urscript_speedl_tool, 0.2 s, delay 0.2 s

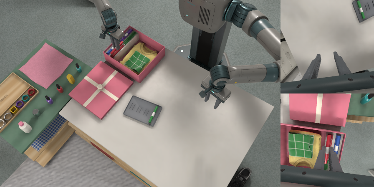R -256 1406 1036, 0 100 0, -77 0 63, 13. L 238 1315 609, 0 100 0, -71 0 70, 46. Base. Camera 1527, -7 89 45, 100 8 0

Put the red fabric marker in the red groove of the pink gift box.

speedl(in_tool([0.000, 0.000, 0.000, 0.00, 0.00, 0.00]), a=5) # right
rq_move(238) # right
speedl(in_tool([0.000, 0.000, 0.000, 0.00, 0.00, 0.00]), a=5) # left
rq_move(164) # left
set_base([0.000, 0.000, 0.00])
